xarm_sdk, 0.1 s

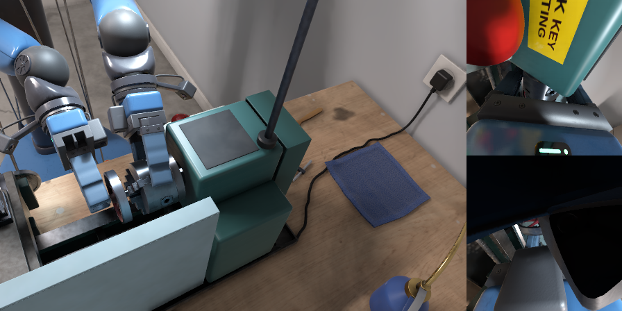R 745 -8 199, 95 2 -31, 31 -1 95, 22. L 744 77 199, 82 -14 -56, 57 0 82, 81. Camera 1053 -46 682, -48 41 -78, 50 85 14
right.set_servo_cartesian([744.6, -8.5, 199.1, 108.0, -0.7, 91.1])
right.set_gripper_position(200)
left.set_servo_cartesian([744.2, 77.3, 199.2, 124.3, 4.8, 83.3])
left.set_gripper_position(735)

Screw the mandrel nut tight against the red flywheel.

right.set_servo_cartesian([744.0, -7.7, 197.0, 102.3, -0.4, 91.2])
left.set_servo_cartesian([744.4, 77.3, 198.7, 124.4, 4.4, 83.1])
left.set_gripper_position(649)
